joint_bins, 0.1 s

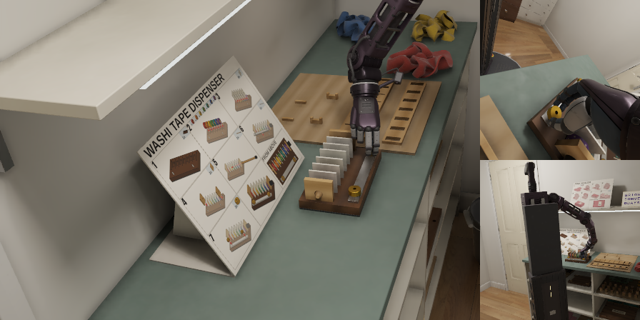R joints -33 54 -14 54 -37 50 40, 122 -448 48, 3 -3 -100, 57 82 0, 19, tips 12 23 104, 20 55 105, 5 54 105, -8 34 48, -18 34 44. Torso joints 928. Base. Camera 847 486 785, -33 -78 -53, -87 47 -14

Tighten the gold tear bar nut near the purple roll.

115 119 143 142 136 104 147 11 128 128 128 128 128 128 128 128 128 128 128 128 128 128 128 128 128 128 128
